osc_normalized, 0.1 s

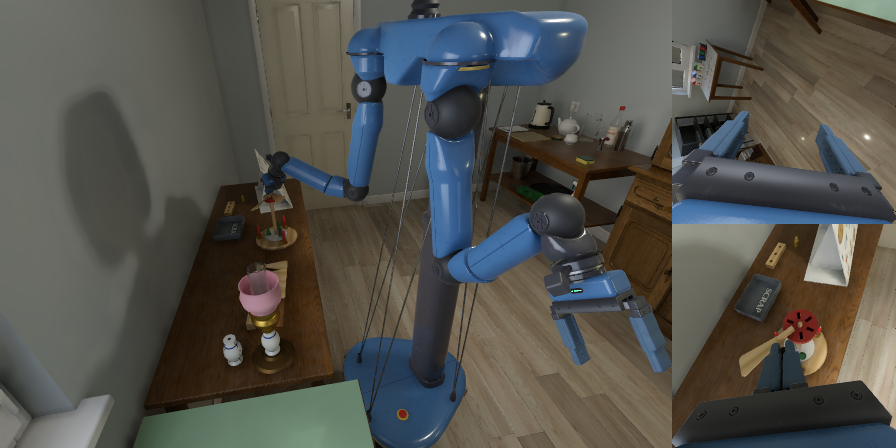R 407 -571 1060, 23 -59 -78, -93 -36 0, 7. L 68 649 1229, -2 68 -73, 17 -72 -67, 94. Base. Camera 551 825 1668, -27 -82 -50, -94 33 -5

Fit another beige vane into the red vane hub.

[-0.003, -0.009, 0.000, 0.000, 0.000, 0.000, 1.00, 0.000, 0.000, 0.000, 0.000, 0.000, 0.000, -1.00, 0.000, 0.000, 0.000]
